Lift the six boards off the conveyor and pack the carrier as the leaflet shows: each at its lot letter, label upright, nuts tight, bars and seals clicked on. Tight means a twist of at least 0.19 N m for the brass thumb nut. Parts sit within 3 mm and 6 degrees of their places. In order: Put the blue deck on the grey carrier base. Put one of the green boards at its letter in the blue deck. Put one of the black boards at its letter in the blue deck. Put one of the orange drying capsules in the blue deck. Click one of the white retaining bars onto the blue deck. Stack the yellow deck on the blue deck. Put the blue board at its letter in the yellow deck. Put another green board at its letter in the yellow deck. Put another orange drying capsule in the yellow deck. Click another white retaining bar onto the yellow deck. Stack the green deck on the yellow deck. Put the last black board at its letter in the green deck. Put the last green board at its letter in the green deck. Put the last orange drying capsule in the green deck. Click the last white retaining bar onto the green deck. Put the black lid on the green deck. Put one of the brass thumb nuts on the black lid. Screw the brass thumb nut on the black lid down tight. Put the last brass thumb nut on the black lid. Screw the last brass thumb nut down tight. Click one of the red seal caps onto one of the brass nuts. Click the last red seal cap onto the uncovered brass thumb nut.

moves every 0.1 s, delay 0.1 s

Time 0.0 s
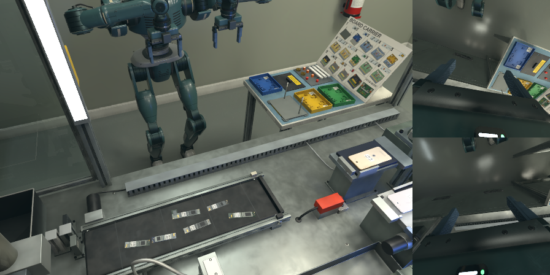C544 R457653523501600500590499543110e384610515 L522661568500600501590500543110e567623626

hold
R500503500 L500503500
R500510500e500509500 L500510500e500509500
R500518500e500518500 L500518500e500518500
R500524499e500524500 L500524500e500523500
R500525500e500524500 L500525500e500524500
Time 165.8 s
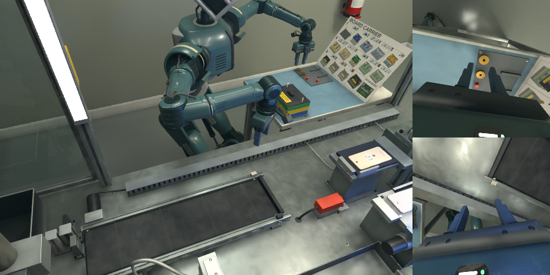C544 R548687441500600500446500416060e475641422 L630719624500600500595500531036e569651667

L502515503
L501507501
hold
hold
hold
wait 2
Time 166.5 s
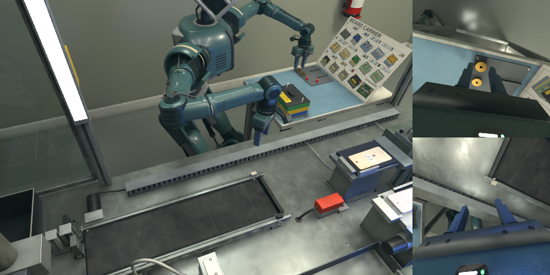C544 R548687441500600500446500416060e475641422 L630726626500600500594500535036e570652667

L500506500
L500511499
L500511500e504498499
L500507500e503498499
L500504500e502499500
Le501501501
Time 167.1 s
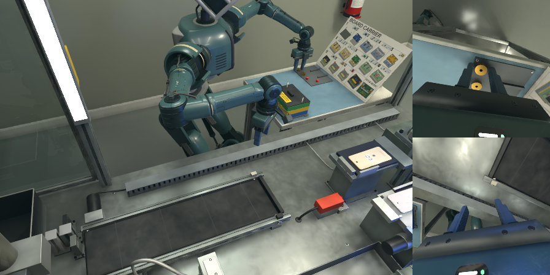C544 R548687441500600500446500416060e475640422 L630730626500600500594500535036e571651666

hold
L500499500500500500482
hold
hold
hold
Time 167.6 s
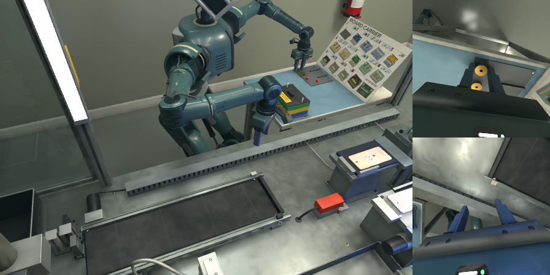C544 R548687441500600500446500416060e475640422 L630730626500600500594500535026e571651666

hold
hold
L500495500
L499488499
L497479493500498500500
L494474487500494500500
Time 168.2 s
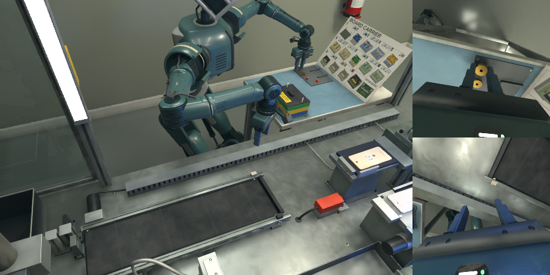C544 R548687441500600500446500416060e475640422 L630728626500600500594500535025e571651667

L490475479500484500500
L487478472500474501500
L485481467500469501500
L485483465500468501500
L484485465500467501500e511492491
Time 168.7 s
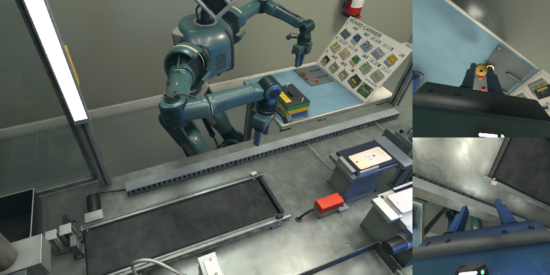C544 R548687441500600500446500416060e475640422 L624715612501600500573499568025e571650666

L484485465499468500500e512491490
L484485465499468500500e513491489
L484485464500467501500
L484486464500467501500
L484487464499467500500
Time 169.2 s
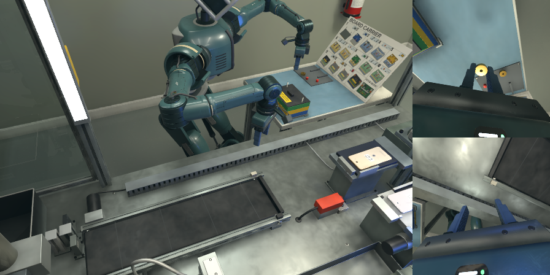C544 R548687441500600500446500416060e475641422 L616707593501600501522499597025e579646660

L484488464499467500500
L484489463500467501500
L484493463500467501500e520487472
L483495463500468500500e518485473
L484496466499470500500
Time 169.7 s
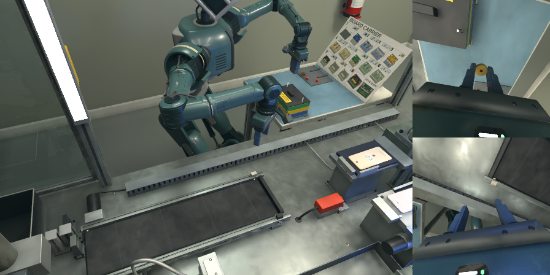C544 R548687441500600499446500416060e475641422 L607702574501600501463499593025e589640648

L486498469499473500500
L489500474500480501500
L492500480500488501500
L495500487
L497500494
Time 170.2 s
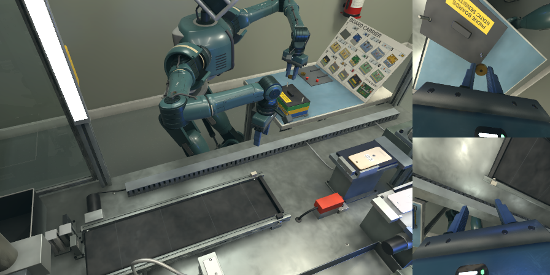C544 R548687441500600500446500416060e475641422 L601701560500600501433499574025e596636635

hold
hold
L500500500
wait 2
L496502496
L492504492
L493507493
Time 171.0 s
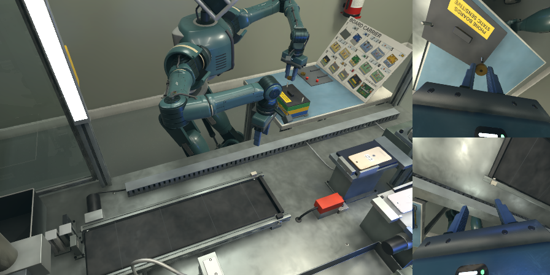C544 R548687441500600500446500416060e475641422 L599702558500600501433499574025e597636633

L497508497
L499509500499500500500
L500509500
L500510500
L500510499
